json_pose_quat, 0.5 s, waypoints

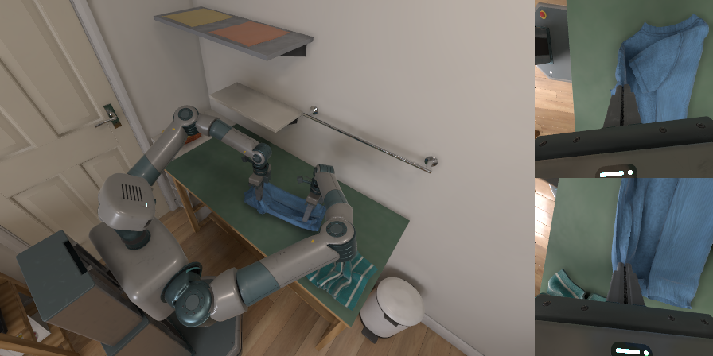R 638 -229 54, -29 -1 -96, 92 27 -28, 2. L 558 -6 99, -9 -2 -100, 96 27 -9, 2. Base. Camera 44 -499 995, 52 45 -73, 67 -75 2
{"right": {"position": [0.638, -0.229, 0.054], "rotation": [0.113, -0.599, -0.787, 0.092], "gripper": 0.002}, "left": {"position": [0.558, -0.006, 0.099], "rotation": [0.027, -0.602, -0.797, 0.036], "gripper": 0.002}, "base": [0.000, 0.000, 0.000]}

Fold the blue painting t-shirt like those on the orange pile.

{"right": {"position": [0.640, -0.227, 0.055], "rotation": [0.118, -0.598, -0.787, 0.098], "gripper": 0.000}, "left": {"position": [0.566, -0.004, 0.101], "rotation": [0.026, -0.603, -0.797, 0.036], "gripper": 0.000}, "base": [0.000, 0.000, -0.001]}
